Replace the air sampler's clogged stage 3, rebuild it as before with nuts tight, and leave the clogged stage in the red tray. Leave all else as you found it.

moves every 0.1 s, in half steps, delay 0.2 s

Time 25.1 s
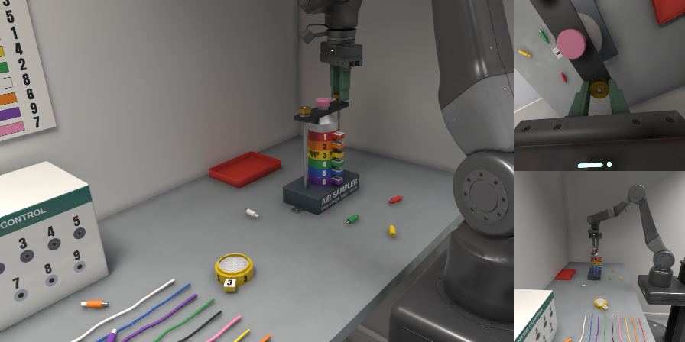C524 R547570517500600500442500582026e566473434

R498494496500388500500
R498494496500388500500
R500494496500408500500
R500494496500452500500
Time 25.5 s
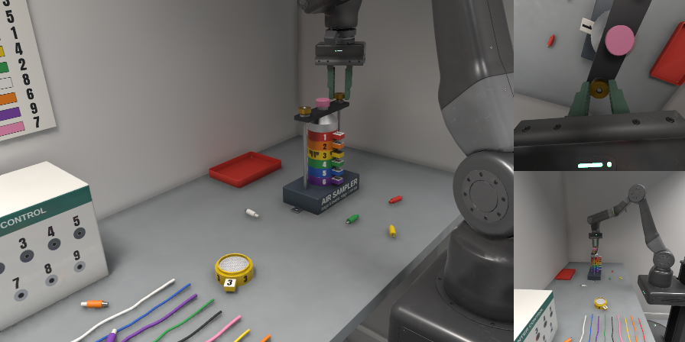C524 R547570517500600501401500512026e566473434

hold
hold
R500494496500500500512
hold
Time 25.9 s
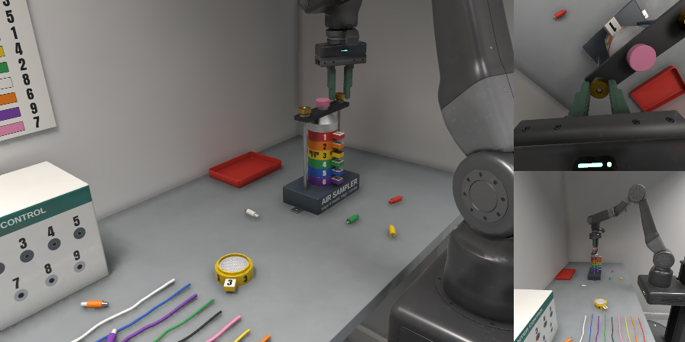C524 R547570517500600501402500481026e566473434

hold
hold
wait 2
R498500498500506500500
R500500498500542500500
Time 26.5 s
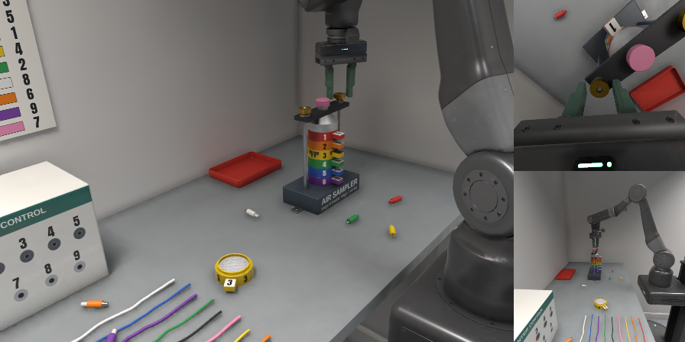C524 R547569517500600501402500481038e566473433

R500498498500584500500
R500498496500606500500
R500498496500612500500
R502500496500612500500
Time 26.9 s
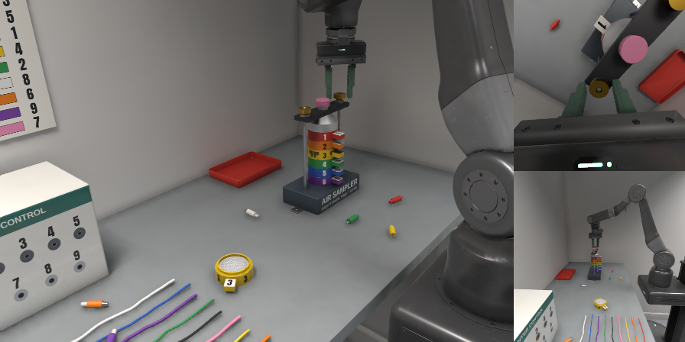C524 R547569517500600501402500522038e566473434

R502500498500612500500
R500498498500612500500
R500498498500612500500
R500498496500612500500
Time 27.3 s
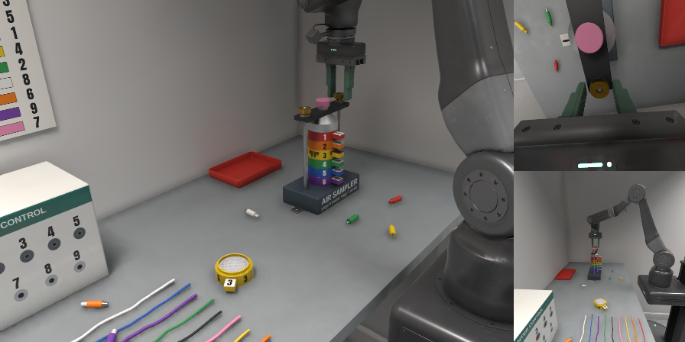C524 R547569517500600500451500587038e566473434

R500498496500612500500
R500498498500612500500
R500500498500612500500
R500500498500612500500
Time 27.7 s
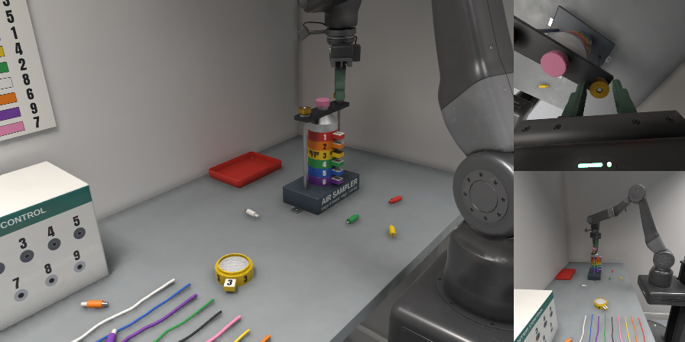C524 R547569517500600500532500595038e566474434

R500498496500612500500
R500498496500612500500
R500498498500612500500
R500498498500612500500
